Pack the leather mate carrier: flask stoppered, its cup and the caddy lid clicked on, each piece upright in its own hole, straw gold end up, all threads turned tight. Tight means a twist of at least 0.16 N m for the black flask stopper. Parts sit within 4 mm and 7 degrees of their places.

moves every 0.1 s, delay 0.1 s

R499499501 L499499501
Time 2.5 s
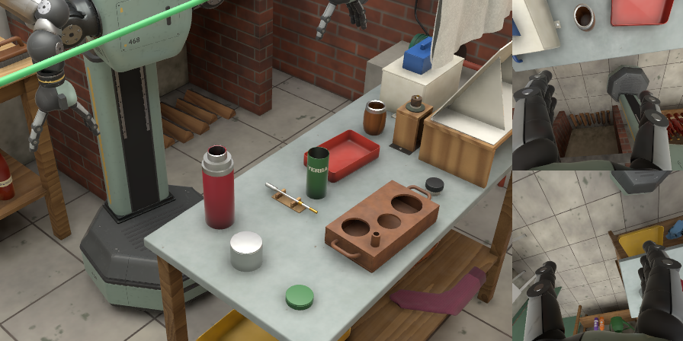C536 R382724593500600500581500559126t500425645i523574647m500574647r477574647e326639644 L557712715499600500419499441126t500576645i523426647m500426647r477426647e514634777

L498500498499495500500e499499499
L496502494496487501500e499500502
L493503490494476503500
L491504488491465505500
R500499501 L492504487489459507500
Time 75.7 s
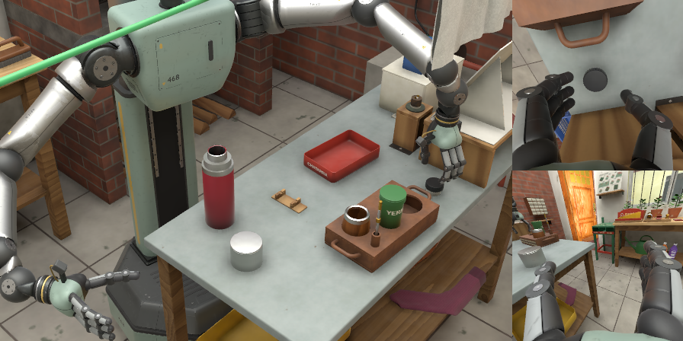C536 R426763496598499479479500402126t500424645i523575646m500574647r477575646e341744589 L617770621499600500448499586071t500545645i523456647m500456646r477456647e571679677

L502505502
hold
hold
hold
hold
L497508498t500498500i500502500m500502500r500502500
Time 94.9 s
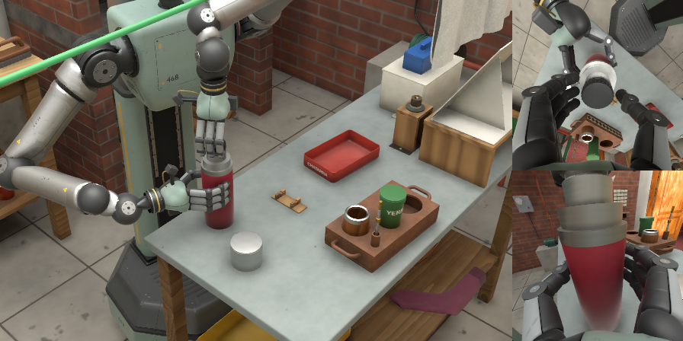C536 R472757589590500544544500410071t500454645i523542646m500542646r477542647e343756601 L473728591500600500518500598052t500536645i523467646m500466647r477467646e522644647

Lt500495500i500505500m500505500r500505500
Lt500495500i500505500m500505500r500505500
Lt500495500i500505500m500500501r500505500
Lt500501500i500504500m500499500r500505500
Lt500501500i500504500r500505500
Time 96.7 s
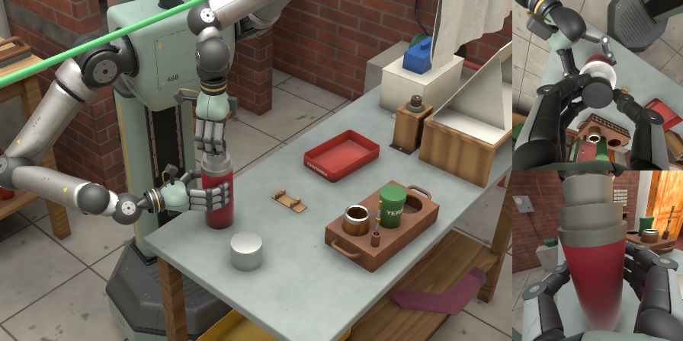C536 R472757589590500544544500410071t500454645i523542646m500542646r477542647e343756601 L473728591500600500534500594041t500530645i523482646m500471647r477481647e521643648

L500499503499553500500e492489508
L500499503499557500500t500478493i500511496m500513497r500513496
L500499503499558500500t500476491i500512495m500515496r500514495
L501499502499557500500t500474490i500513495m500516496r500515494e489488509
L501499502499557500500r500515495
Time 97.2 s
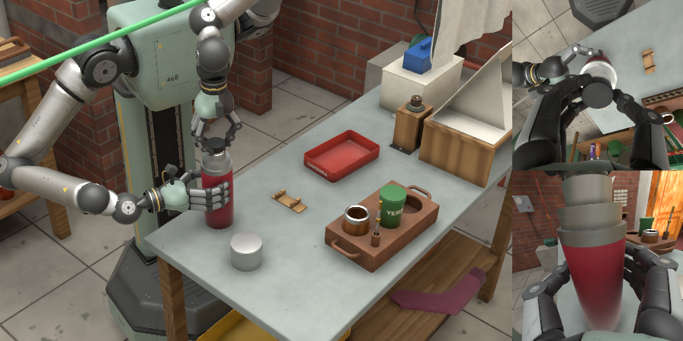C536 R472757589590500544544500410071t500454645i523542646m500542646r477542647e343757601 L473728591500600500598500522041t500530644i523483646m500471647r477481647e518637652

L501499502499558500500t500474491
L501499502499558500500
L502499502499557499500e486488509
L501499502499557499500
L501499501499558500500
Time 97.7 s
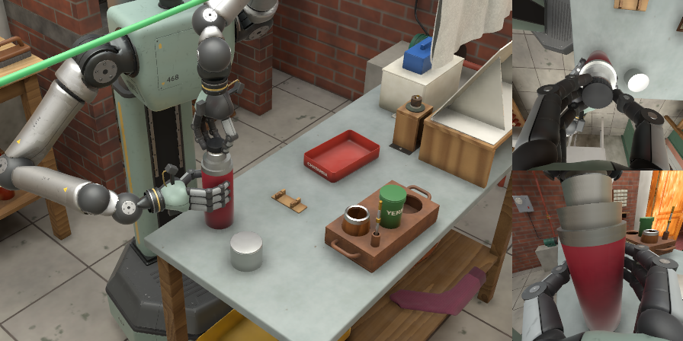C536 R472757589590500544544500410071t500454645i523542646m500542646r477542647e343756601 L473729591500600500557500418041t500529644i523483646m500471647r477482647e510630658

L501499501499558500500e485491509
L501499501499557500500
L501499501499557500500
L501499501499558500500e490496504
L501499500498557500500e495499501
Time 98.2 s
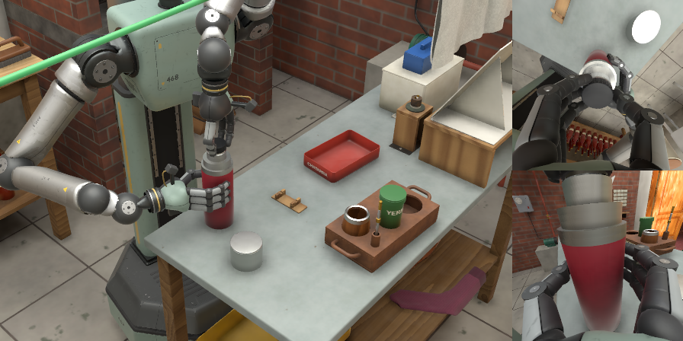C536 R472757589590500544544500410071t500454645i523542646m500542646r477542647e343757601 L474729591500600501464501407041t500529644i523483646m500471647r477482647e503626662

L500499500498557500500e499500499
L500499500499557500500e501501498
L500499501499557500500e501502497
L499499501498557500500e502502498
L499499501498557500500e502502498
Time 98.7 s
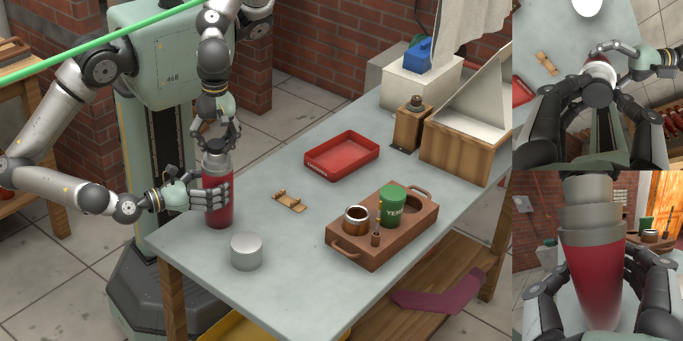C536 R472757589590500544544500410071t500454645i523542646m500542646r477542647e343757601 L474729590500600501401500487041t500530645i523483646m500471647r477482647e502626662

L500499501499556500500e501501498
L500499501500549500500e506503495
L500499501500539500500
L500499501499523501500
hold
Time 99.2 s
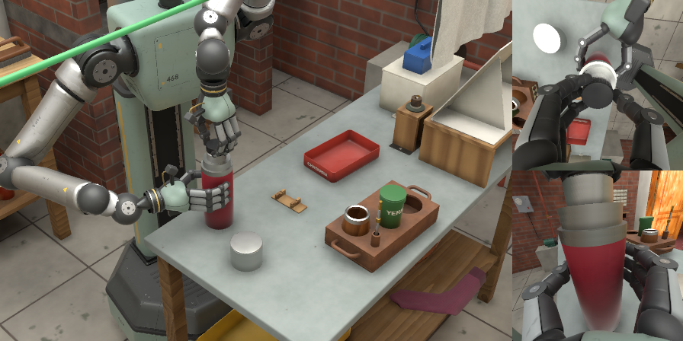C536 R472757589590500544544500410071t500454645i523542646m500542646r477542647e343756601 L473729590501600500427500569041t500530645i523483646m500471647r477482647e503627661

hold
hold
L500499501500499500500t500480494i500509497m500512497r500511496
L500499502500498500500t500493498i500503499m500504499r500504499
L500499502500497501500t500501500i500499500m500499500r500499500
L500499501500497501500
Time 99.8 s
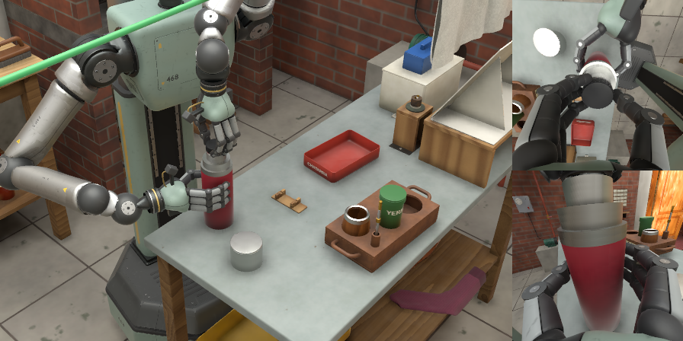C536 R472757589590500544544500410071t500454645i523542646m500542646r477542647e343756601 L473729590500600500428501570042t500530645i523483646m500471647r477481647e502626661

L500499501500497500500i500499500m500499500r500499500
L500500502500494500500t500500499i500499500m500499500r500499500
L501500501500482500500t500502500i500496500m500497500r500497500
L501499501501468500500t500506500i500489500m500493500r500491500
L501499501501456501500t500510500i500482500m500492500r500484499
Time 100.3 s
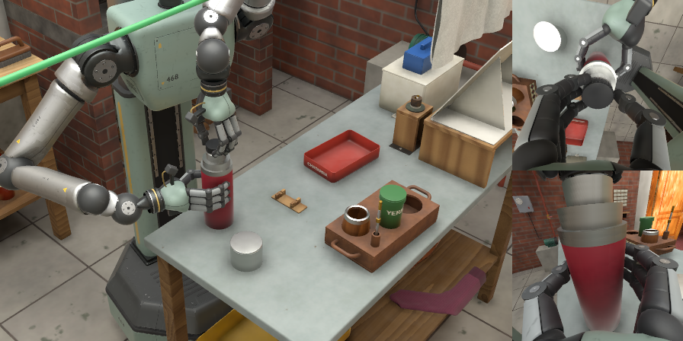C536 R472757589590500544544500410071t500454645i523542646m500542646r477542647e343756601 L473729590500600500419500558046t500533645i523481646m500469647r477479647e504627661

L502500502500449501500t500507500i500486500m500495500
L502500502500445500500t500503500m500499500r500492500
L501500503501444500500t500499500m500501500
L501499502501443500500t500498500m500502500
L501499502501444500500t500497500
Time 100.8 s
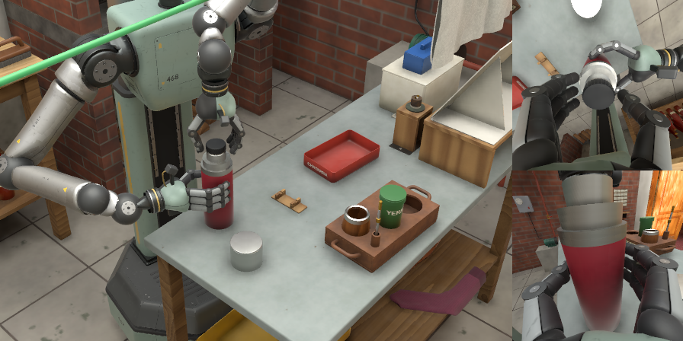C536 R472757589590500544544500410071t500454645i523542646m500542646r477542647e343756601 L474729590500600500405500468060t500540645i523465646m500463647r477464647e512632656

L501500502501444500500
L500500503501444501500
L500499503500444500500
L500499503501444500500e507511492
L500499502501444500500
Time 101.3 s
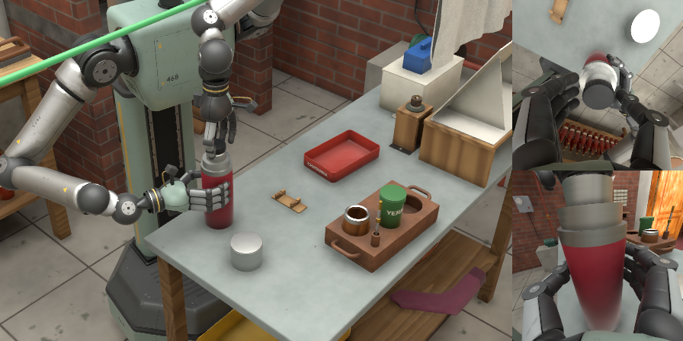C536 R472757589590500544544500410071t500454645i523542646m500542646r477542647e343756601 L474729591500600500482500402056t500537645i523464646m500464647r477464647e519639651

L500500502501444500500
L499500502501443500500e502505496
L499499502500444500500e500501499
L499499503500444500500e498499500
L499500502501445501500e499500500
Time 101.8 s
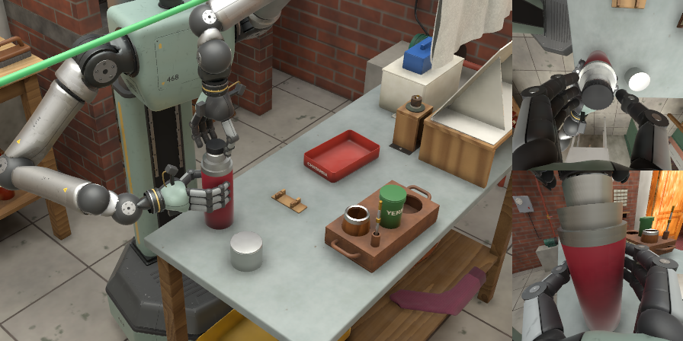C536 R472757589590500544544500410071t500454645i523542646m500542646r477542647e343756601 L473729591500600500577500437056t500537645i523464646m500464647r477464647e522642649

L500499501501445501500e498500499
L500499501501444500500e499502498
L499499501501444500500e499502498
L499499501500444501500e498500500
L500499501500444501500e499500499
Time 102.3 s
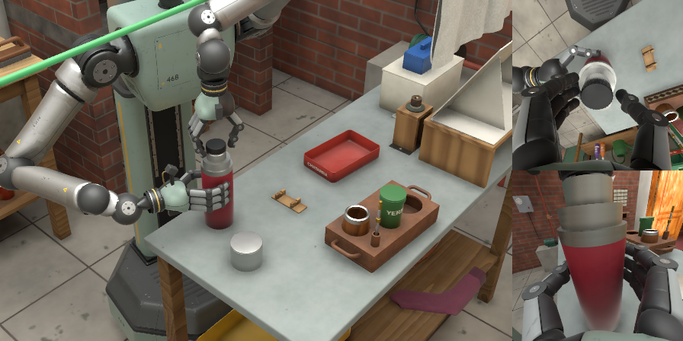C536 R472757589590500544544500410071t500454645i523542646m500542646r477542647e343756601 L473729591500600500593500536056t500537645i523464646m500464647r477464647e521643648

L500499501501445500500e498499499
L500499501501453500500e498500498
L500500501500462500500
L500500501500478500500
hold
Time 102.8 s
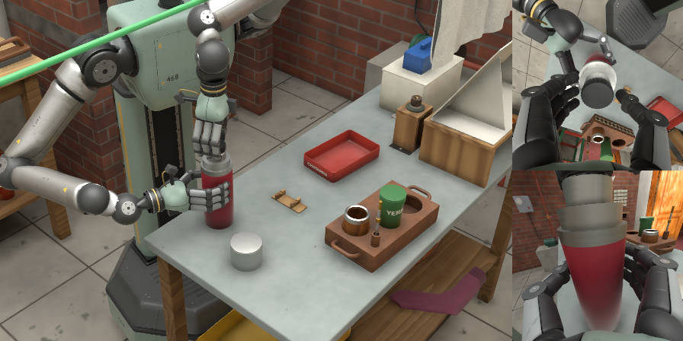C536 R472757589590500544544500410071t500454645i523542646m500542646r477542647e343756601 L473729591500600500523500597056t500537645i523464646m500464647r477464647e521643648

hold
Lt500498500i500501501m500502500r500502500
Lt500495500i500505501m500505500r500505500
Lm500505500r500505500
Lt500495500i500505500m500505500r500505500
Lt500495500i500506500m500505500r500505500
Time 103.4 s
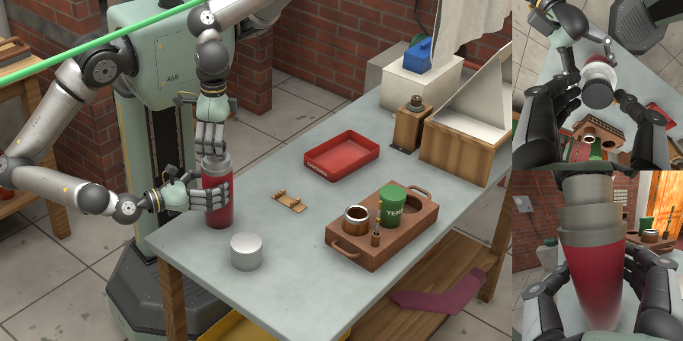C536 R472757589590500544544500410071t500454645i523542646m500542646r477542647e343756601 L473729591500600500521500598048t500534645i523468647m500468647r477468647e521643647

Lt500495500i500506500m500505500r500505500
Lt500501500i500506500m500501500r500506500
Lt500501500i500506500r500506500
Li500506500r500506500
Li500506500r500506500
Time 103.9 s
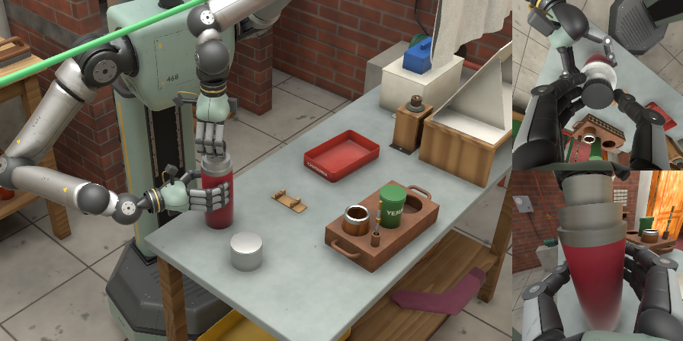C536 R472757589590500544544500410071t500454645i523542646m500542646r477542647e343756601 L473729591500600500521500598045t500533645i523475647m500469647r477475647e521643647

Li500506500r500506500
L501499502i500506500r500506500
Li500506500r500500499
Lt500499499i500501499r500502499
Lt500488498i500505498m500506499r500507498
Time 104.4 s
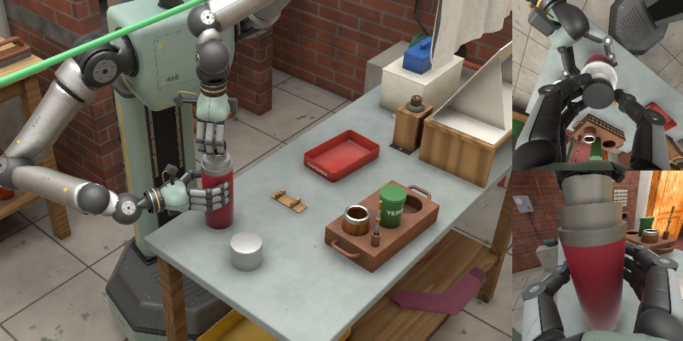C536 R472757589590500544544500410071t500454645i523542646m500542646r477542647e343756601 L473729591500600500521500598046t500533645i523482647m500470647r477480647e521643648

Lt500479494i500509496m500511497r500512496
L500499502500502500500i500510496
L500499502499515500500i500511496m500511497r500512496
L500499502499531500500t500481494e495493505
L500499502499544500500t500480494r500512496
L500499503499553500500i500511496m500512497r500513496e492488508
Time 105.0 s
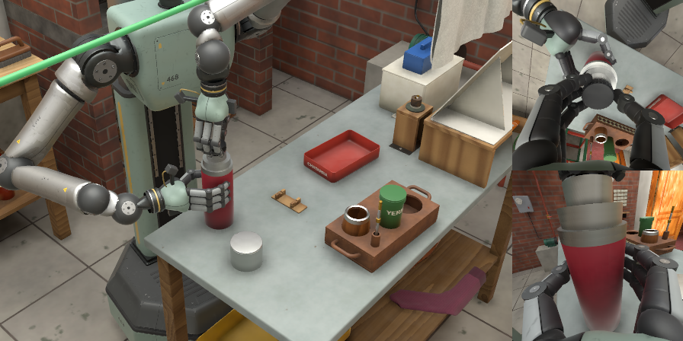C536 R472757589590500544544500410071t500454645i523542646m500542646r477542647e343756601 L473729591500600500543500590042t500531644i523483646m500471646r477481647e521642649

L501499503499557500500t500478493i500512496m500513497
L501499503499557500500t500476492i500513495m500514497r500515495
L501499502499558500500t500474491i500514495m500515496r500516495e488488509
L501499502499557500500
L501499502499558500500
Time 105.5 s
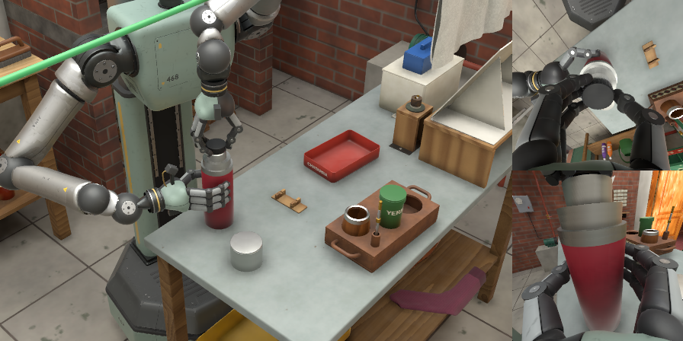C536 R472757589590500544544500410071t500454645i523542646m500542646r477542647e343756601 L473730591500600500600500509041t500530644i523484646m500471646r477481647e516635654

L501499502499558500500
L501499502499557499500e485489509
L501499502499556499500
L501499501499558500500
L501499501499558500500e484491508
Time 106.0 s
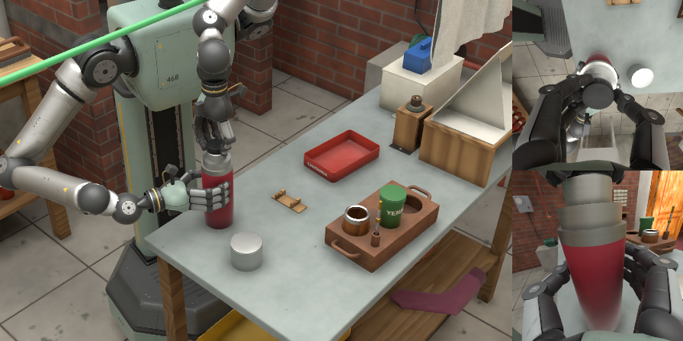C536 R472757589590500544544500410071t500454645i523542646m500542646r477542647e343757601 L473730591500600500555500416041t500530644i523484646m500472646r477482647e509630658

L501499501499557500500
L501499501499556500500
L501499500499557500500e492497502
L501499500499558500500e498500499
L500499500498557500500e502502498
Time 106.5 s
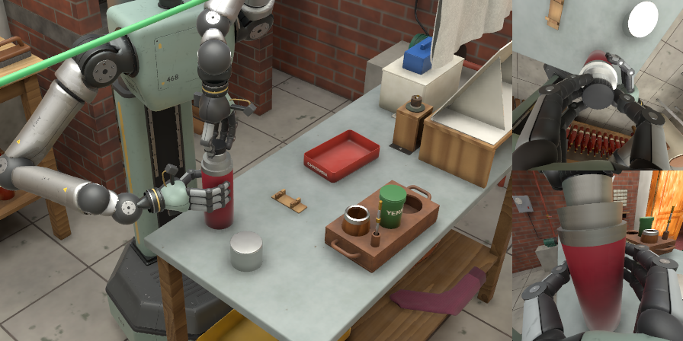C536 R472757589590500544544500410071t500454645i523542646m500542646r477542647e343757601 L474730591500600501452501412041t500530644i523484646m500472646r477482647e502626662

L500499501498557500500e501502498
L499499501499557500500e500501498
L499499501499557500500e500501497
L499499501499557500500e502502498
L499499501499556500500e504503497
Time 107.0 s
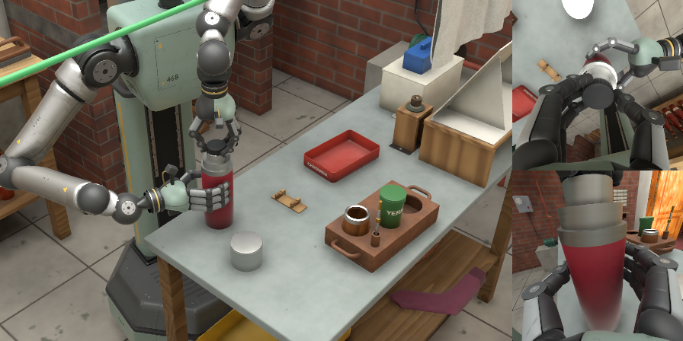C536 R472757589590500544544500410071t500454645i523542646m500542646r477542647e343756601 L473730590500600501400500501041t500530644i523484646m500472646r477482647e502626661

L499499501499548500500e506503497
L500499502499538501500
L500498502499523501500
hold
L500499501500502500500
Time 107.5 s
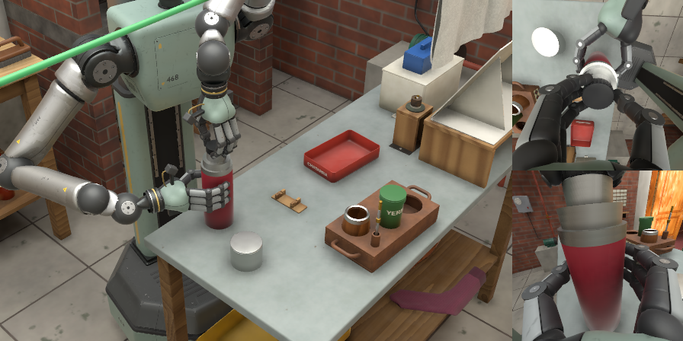C536 R472757589590500543543500410071t500454645i523542646m500542646r477542647e343757601 L473730590500600500430500571041t500530644i523484646m500472646r477482647e503627661

hold
hold
L500498502500518500500
L499499502500533500500
Rm500485499r500483497 L499499502500525501500
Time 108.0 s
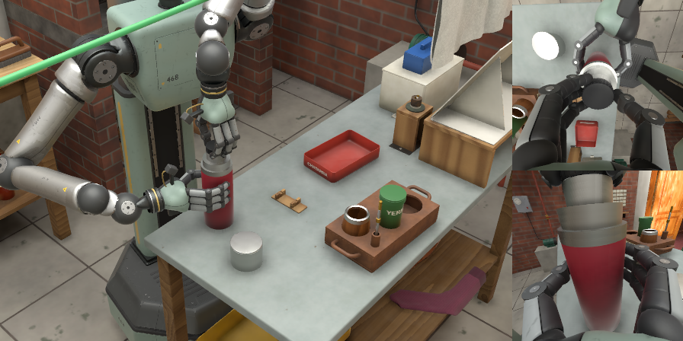C536 R472757589590500543543500410070t500454645i523542646m500542646r477542647e343757601 L473730590500600500443500582041t500530644i523484646m500472646r477482647e500626662

hold
hold
hold
Rt500521497i500489499m500490499r500489498 L501499503t500480494i500509497m500511498r500511496
Rt500507500i500496500m500497500r500496500 Lt500493498i500503499m500504499r500504498
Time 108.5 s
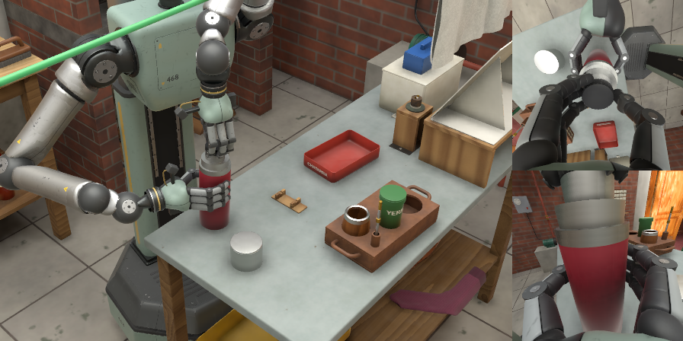C536 R473757589590500543543500410067t500455645i523541646m500540646r477540646e343757601 L473730590499600500455500590041t500530644i523485646m500471646r477482647e500626662

Rt500499500i500501500m500501500r500500501 L501498502t500501500i500499500m500499500r500499500
Rr500501500 L502496502
Ri500501500m500501500 L502489502t500501500r500499500
R498500500t500501500i500501500m500501500r500501500 L501482502i500499500m500499500
R498500500t500498500i500503500m500503500r500503500 L500478502t500502500i500498500m500497500r500497500
R497499499t500494500i500507500m500508500r500509500 L500479502t500506500i500491500m500494500r500492500
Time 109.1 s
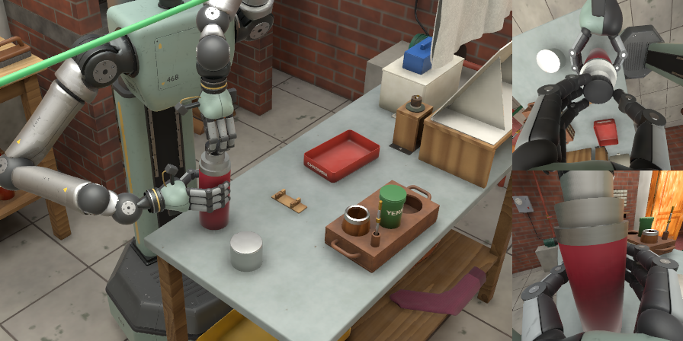C536 R472757589590500544544500410072t500452645i523543646m500542646r477542646e342756601 L473725590499600500456499590045t500533645i523482647m500470646r477480647e500624665

R491499497t500491500i500510500m500510500r500511500 L500488502t500510500i500485500m500491500r500486499
R483500493t500489500i500511500m500512500r500512500 Lt500508500i500483500r500485499
R472500488t500491500i500510500m500510500r500509500 L500499501t500504500m500496500
R463499484t500495500 Lm500499500
R459499482m500503500 Lt500499500m500502500r500498500
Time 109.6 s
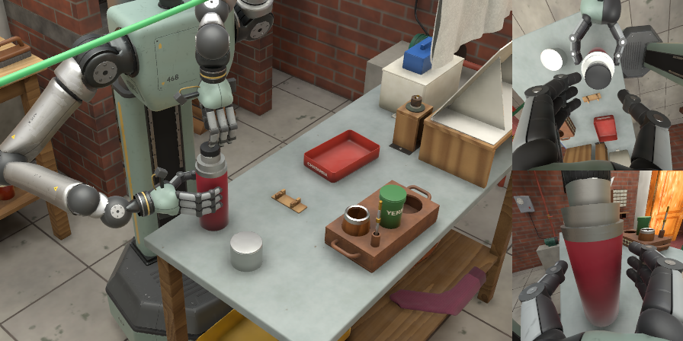C536 R464757585590500544544500410095t500442645i523555647m500555647r477555646e338752602 L473721590499600500456499590062t500541645i523466647m500461646r477465647e499623666

R461499483 Lt500498500
R468499486
R478499491
R489499495
hold
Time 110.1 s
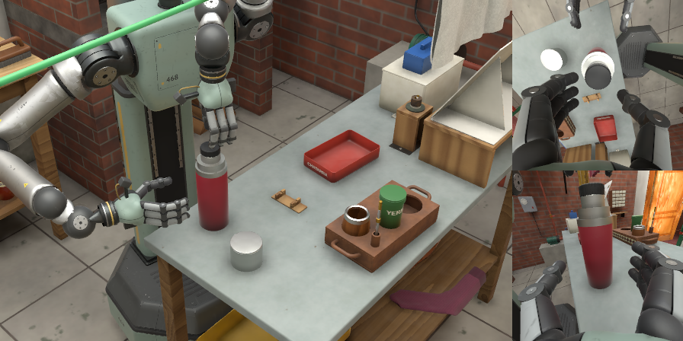C536 R446757576590500544544500410100t500441645i523558647m500558647r477557646e328742604 L473721590499600500456499590059t500539645i523463647m500463647r477463647e499623666

hold
hold
R497493498 L500500501500493498500t500502500i500497500m500498500r500498500
R493484494 L499501501501483497500t500505500i500494500m500494500r500495500
R487474487 L498501500503472496500t500508500i500491500m500491500r500491500
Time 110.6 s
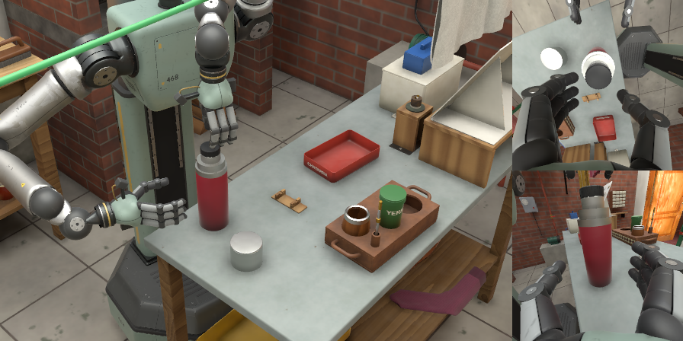C536 R444755574590500544544500410100t500441645i523558647m500558647r477557646e328740603 L473721590501600501449500586060t500540645i523462647m500462647r477462647e498624665

R482466481 L498501500505464495500t500511500i500489500m500489500r500489500
R478463476 L498502500507459495500t500512500i500488500m500489500r500488500
R476462473 L499502500507457496500t500513500i500488500m500488500r500488500
R475462471 L499501500508457497500t500513500i500488500m500488500r500488500
R475461471 L499501500508457498500t500513500i500489500m500489500r500489500
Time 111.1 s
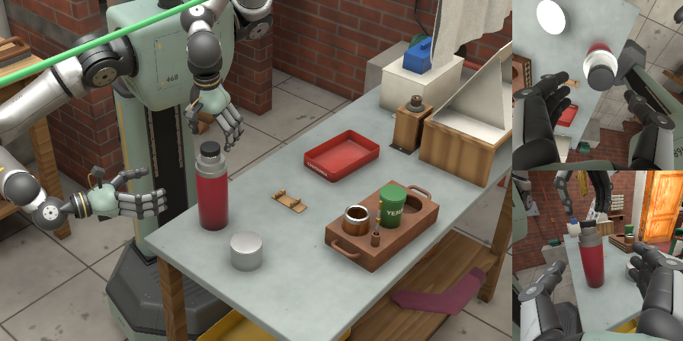C536 R434739563590500544544500410100t500441645i523558647m500558647r477557646e326734600 L472722590505599512408500539087t500553645i523448647m500448647r477448647e496628658

R477462475 L500501500508458500500
R481463480 L501501500508458501500
R487469487 L501501500508458502500t500502500
R493478493 L500502500507460503500
R497488498 L500501501505470503500
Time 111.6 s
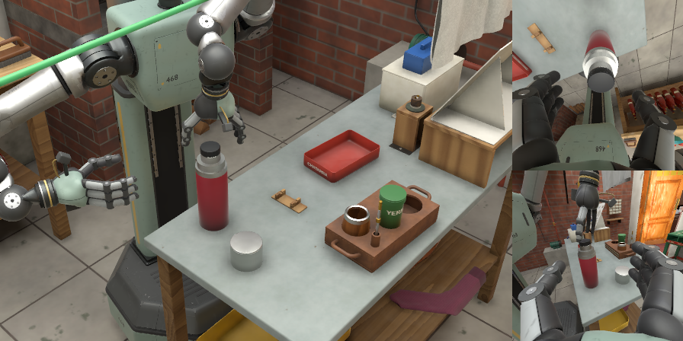C536 R423720550590500544544500410100t500441645i523558647m500558647r477557646e325723594 L471722589489596525408500460109t500564645i523437647m500438647r477437647e505637649

L501500501503481502500
L499500502502489501500
L499500502501495501500
L500499502500498501500
hold
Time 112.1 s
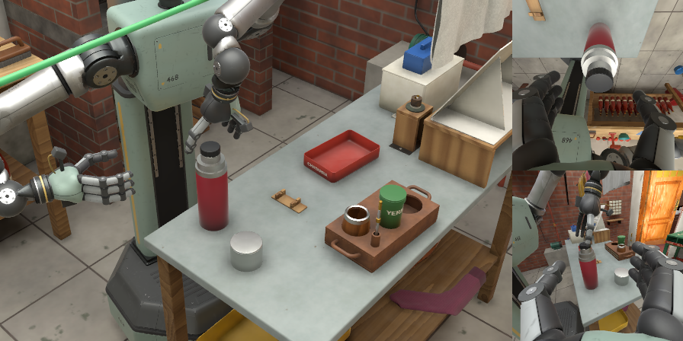C536 R422717549590500544544500410100t500441645i523558647m500558647r477557646e326722593 L470723589477594525428500431110t500565645i523437647m500437647r477437647e516642647

hold
hold
L500508501t500497500i500501500m500501500r500501500
L500517501t500494500i500504500m500504500r500504500
L500526501
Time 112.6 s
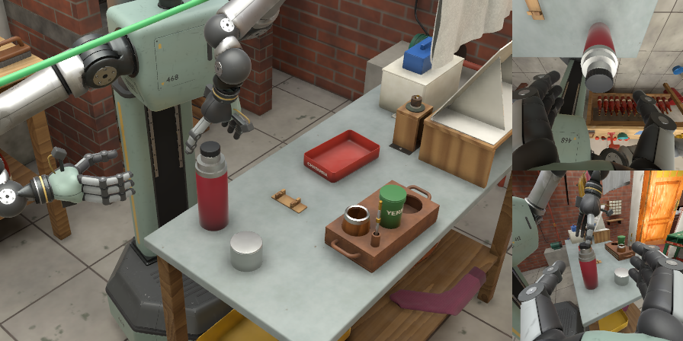C536 R422717549590500544544500410100t500441645i523558647m500558647r477557646e326722593 L470724589476594525428500431109t500565645i523437647m500438647r477437647e517643646

R501499501 L500531501i500504500m500504500r500504500
L500533501t500498500i500504500m500504500r500504500
L500531502t500498500i500504500m500504500r500504500
L500524502t500498500i500504500m500504500r500504500
L501517502t500497500i500504500m500504500r500505500
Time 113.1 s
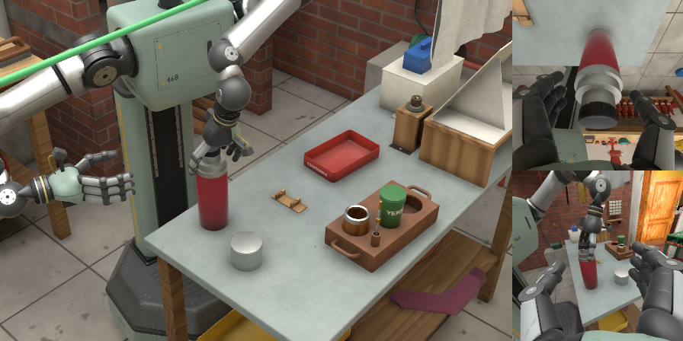C536 R423717549590500544544500410100t500441645i523558647m500558647r477557646e326722593 L470741589476594525428500431098t500559645i523443647m500444647r477443647e521652641

L501508502t500497500i500504500m500505500
Lt500497500i500504500m500505500r500505500
L500499501t500496500i500504500m500505500r500505500
Lt500496500i500504500m500505500r500505500
Lt500496500i500505500m500505500r500505500
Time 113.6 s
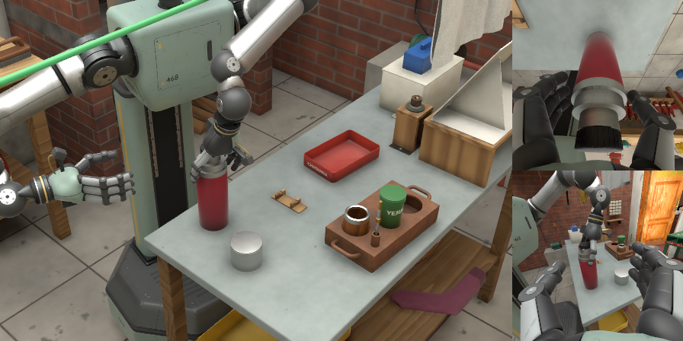C536 R422717549590500544544500410100t500441645i523558647m500558647r477557646e326722593 L470745589476594525428500431086t500555645i523449647m500451647r477451647e522654640

Lt500496500i500505500m500505500r500505500
Lt500496500i500505500m500505500r500505500
Lt500496500i500505500m500505500r500505500
Lt500496500i500505500m500505500r500505500
Lt500495500i500505500m500499500r500505500
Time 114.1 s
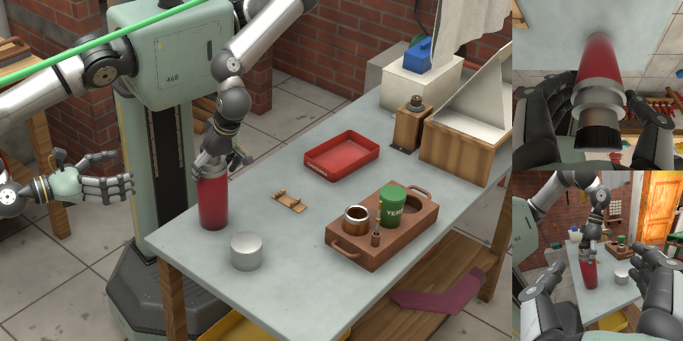C536 R422717549590500544544500410100t500441645i523558647m500558647r477557646e326722593 L470745589476594525428500431077t500551645i523456647m500456647r477457647e522654640

Lt500495500i500505500m500499500r500505500
Lt500501500i500505500r500505500
Lt500501500i500505500r500501500
Li500505500
Lt500493500i500502500m500503500r500503500
Lt500480498i500507499m500509499r500509499
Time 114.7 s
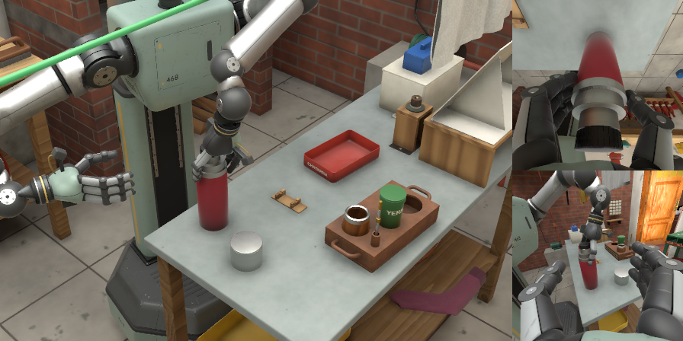C536 R423717549590500544544500410100t500441645i523558647m500558647r477557646e326722593 L470745589476594525428500431074t500548645i523463647m500457647r477462647e522654640

Lt500468495i500513498m500515499r500515498
Lt500467493i500516497m500516498r500517497
Lt500467493i500518497m500518498r500519497
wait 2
L501489503
L502478505500499500500
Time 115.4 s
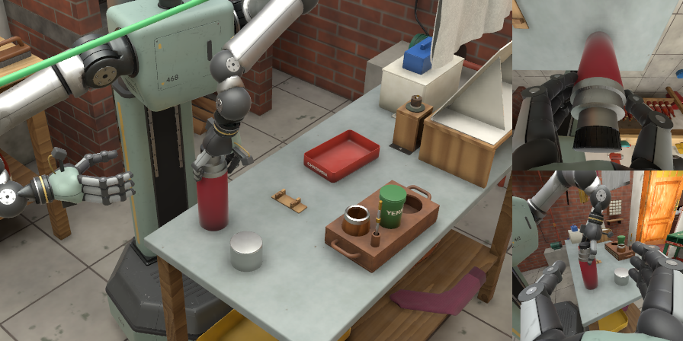C536 R422717549590500544544500410100t500441645i523558647m500558647r477557646e326722593 L470745589476594525428500431070t500545645i523463647m500457647r477463647e522654640

L510466511500496500500
L521458517500492501500
L536461521501485502500
L548471522502479502500
L555479520502476502500
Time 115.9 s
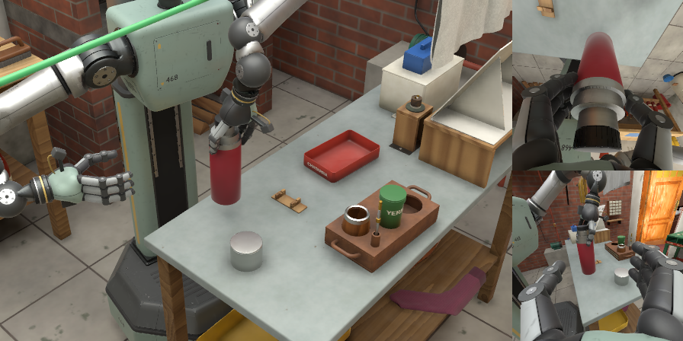C536 R422717549590500544544500410100t500441645i523558647m500558647r477557646e326722593 L482728596471593521441500419070t500545645i523463647m500457647r477463647e532646651

L558484518501475502500
L559488516501475502500
L559490514501476503500
L559492512501476503500
L559493511501476502500
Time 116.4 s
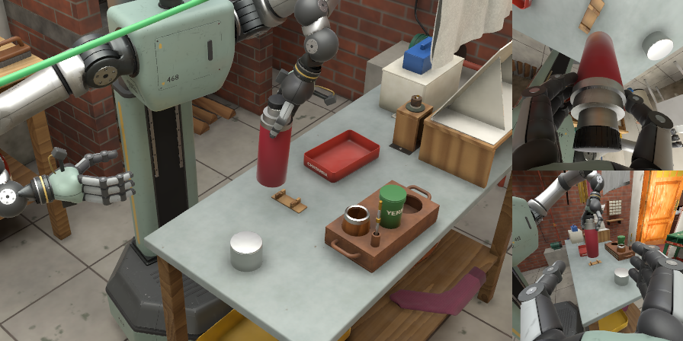C536 R423717549590500544544500410100t500441645i523558647m500558647r477557646e326722593 L513721604460591506483499401070t500545645i523463647m500457647r477463647e556650675

L560494509501475502500
L560495508500475502500e514507530
L560497507500475502500e510504529
L559496506499475502500e509506525
L559497504499474502500e509510520
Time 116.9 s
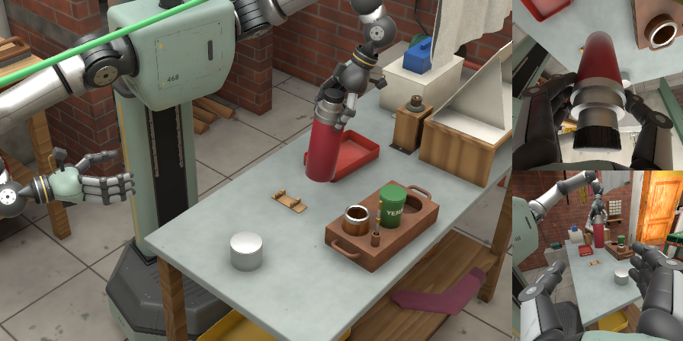C536 R423717549590500544544500410100t500441645i523558647m500558647r477557646e326722593 L545719608458590486531500405070t500545645i523463647m500457647r477463647e565655693

Re499497501 L560498502499473502500e509512517
L560500501498472502500e509513514
L557500499498471502500e508514512
L552501496498471502500
L547502493497471502500
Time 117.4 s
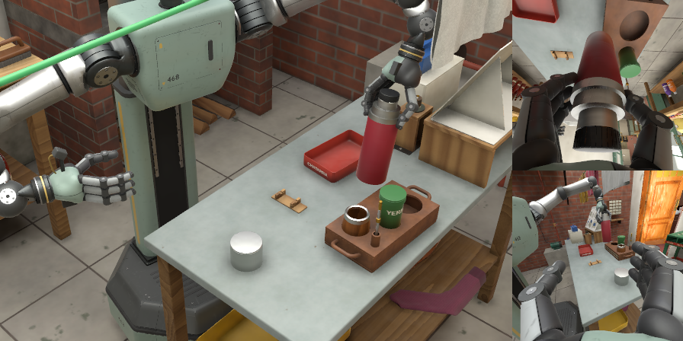C536 R423717549590500544544500410100t500441645i523558647m500558647r477557646e325721593 L578719607467587464575500433070t500545645i523463647m500457647r477463647e570661703

L537503491497473501500
L528505491498477500500
L515505492498484500500
L506505495498490500500
L501503498499495500500
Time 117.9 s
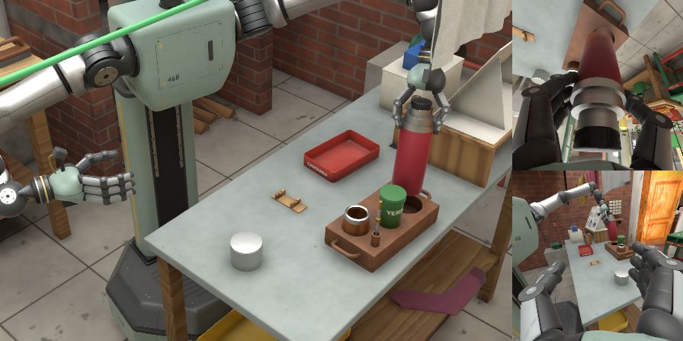C536 R423717549590500544544500410100t500441645i523558647m500558647r477557646e325721593 L594723602483585450595500469070t500545645i523463647m500457647r477463647e573668707

L500501499499498500500
hold
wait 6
L499498501
hold
hold
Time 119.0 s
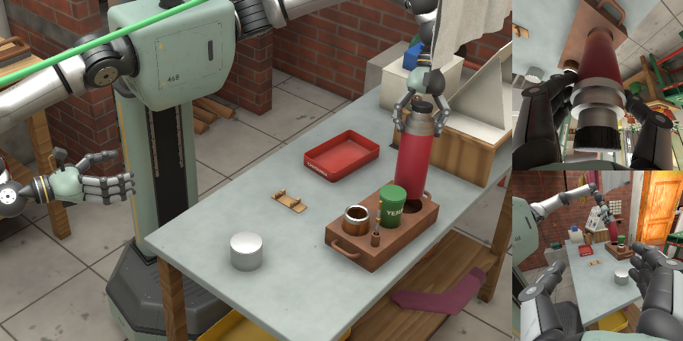C536 R423717549590500544544500410100t500441645i523558647m500558647r477557646e325721593 L594724601485585449596500472070t500545645i523463647m500457647r477463647e574670707

hold
L499504501
L499510500499499499500
L500513500
L500512500499500500500
L500510500
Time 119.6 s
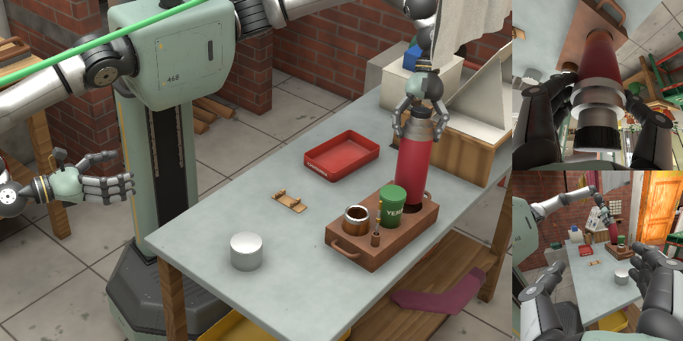C536 R423717549590500544544500410100t500441645i523558647m500558647r477557646e325721593 L594728600486585449596499472070t500545645i523463647m500457647r477463647e575672708

L499508501499500500500
L499503503
L500500504
L501498504
L501499504
